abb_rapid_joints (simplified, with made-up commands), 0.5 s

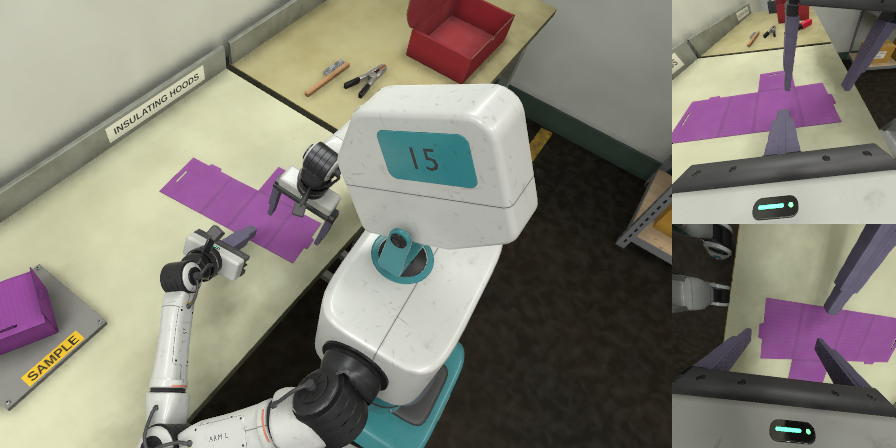R joints 77 42 -71 134 -101 103 -5, 354 -140 56, 19 1 -98, 98 5 19, 119. L joints 47 34 -56 107 -91 53 -36, 430 -64 49, 4 -87 -50, -100 -5 0, 0. Torso joints 380. Base. Camera -4 467 1077, 22 -53 -82, -85 -51 10
T_ROB_R: MoveAbsJ [77.2,41.8,-71.3,134.0,-101.2,103.4,-4.9], v10, fine, tool0;
T_ROB_R: g_MoveTo 119.0;
T_ROB_L: MoveAbsJ [46.5,33.6,-55.5,107.4,-90.9,53.2,-35.8], v10, fine, tool0;
T_ROB_L: g_MoveTo 0.0;
Set_torso [380.2];
Set_base [0.0,0.0,0.0];

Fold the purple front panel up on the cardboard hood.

T_ROB_R: MoveAbsJ [76.0,41.9,-78.3,124.3,-99.7,97.2,-11.9], v100, fine, tool0;
T_ROB_L: MoveAbsJ [43.9,30.0,-58.0,102.3,-92.8,50.4,-40.1], v100, fine, tool0;
